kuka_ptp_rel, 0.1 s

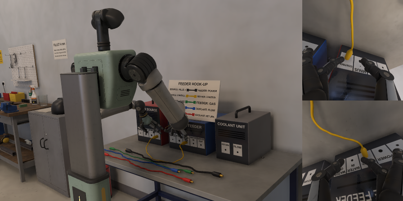R joints 32 10 -44 82 -48 -78 19, 603 -33 126, 43 -6 -90, 32 94 9, 41, tips 0 -30 145, 23 97 134, 0 29 147, -23 97 134. L joints 16 22 -10 91 -53 -71 -9, 610 275 124, 42 7 -90, -27 96 -5, 41, tips 0 30 145, 23 -96 134, 0 -29 146, -23 -97 134. Torso joints 907. Base. Camera -848 -1181 680, 71 69 -16, 69 -72 -7

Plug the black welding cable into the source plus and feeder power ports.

R: PTP_REL {A1 -3.62, A2 0.05, A3 3.80, A4 3.57, A5 -0.12, A6 -4.52, A7 1.81}
R: GRIP(42.1)
L: PTP_REL {A1 -1.88, A2 -1.00, A3 0.91, A4 2.64, A5 1.00, A6 -3.61, A7 2.93}
L: GRIP(42.4)
L: SET_index({index_x 0.0, index_y -1.0, index_z -0.2})
L: SET_ring({ring_x 0.0, ring_y -0.9, ring_z -0.8})
